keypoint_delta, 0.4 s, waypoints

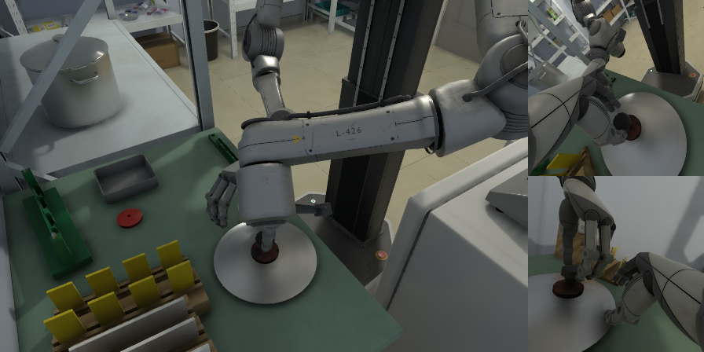R -60 590 531, -16 81 -56, -73 -48 -49, 61, tips 12 13 134, 25 90 136, 6 89 135, -11 90 131. L -1 556 466, -1 100 0, 15 0 -99, 47, tips 13 -19 134, 26 -82 135, 7 -82 135, -11 -44 71. Base. Camera 1476, 0 66 75, 100 0 0

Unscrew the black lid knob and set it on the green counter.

R499504501507502501497496496t499493500i500500500m500500500r500500500 L499509500496499494512499505t500501500i500500500m500500500r500500499 B500500500
